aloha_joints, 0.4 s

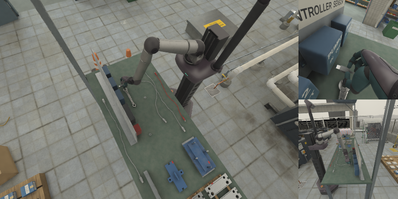R joints 12 72 1 90 75 -36 7, 581 -209 47, 38 -3 -93, -4 -100 2, 4, tips 18 33 106, 19 59 108, 6 45 63, -10 43 55, -22 42 50. Torso joints 891. Base. Camera 763 498 1227, -25 -36 -90, -87 49 5
[0.211, 1.257, 0.010, 1.569, 1.302, -0.622, 0.130, 0.04, 0.018, 0.033, 0.106, 0.019, 0.059, 0.108, 0.006, 0.045, 0.063, -0.010, 0.043, 0.055, -0.022, 0.042, 0.050, 0.891, 0.000, 0.000, 0.000]

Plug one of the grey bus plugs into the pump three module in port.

[0.209, 1.266, 0.014, 1.544, 1.322, -0.620, 0.105, 0.00, 0.019, 0.041, 0.102, 0.020, 0.050, 0.104, 0.006, 0.044, 0.063, -0.010, 0.044, 0.055, -0.021, 0.042, 0.050, 0.891, 0.000, 0.000, 0.000]
